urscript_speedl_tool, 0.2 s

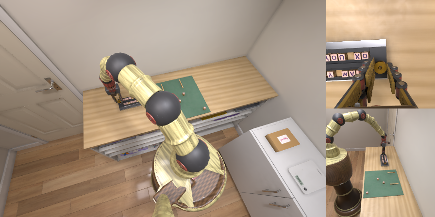R -358 943 591, 1 100 -1, -96 0 -28, 25. Base. Camera 1015, 0 88 48, 100 -1 0

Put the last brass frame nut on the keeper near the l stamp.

speedl(in_tool([0.002, 0.002, 0.024, 0.00, 0.00, 0.00]), a=5)
rq_move(213)
set_base([0.000, 0.000, 0.00])
